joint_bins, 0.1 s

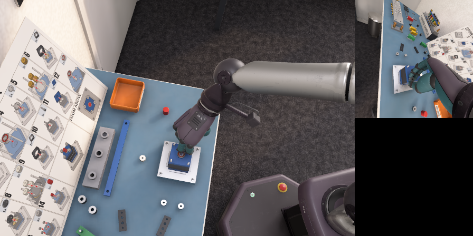R joints 77 25 35 99 27 55 -92, 429 -256 109, 0 -1 -100, 85 53 0, 7, tips 14 34 125, 24 57 125, 6 56 125, -10 43 56, -22 42 51. Torso joints 609. Base. Camera 584 14 925, -15 -40 -91, -97 24 6

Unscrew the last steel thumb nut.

121 141 132 111 112 155 105 0 128 128 128 128 128 128 128 128 128 128 128 128 128 128 128 128 128 128 128
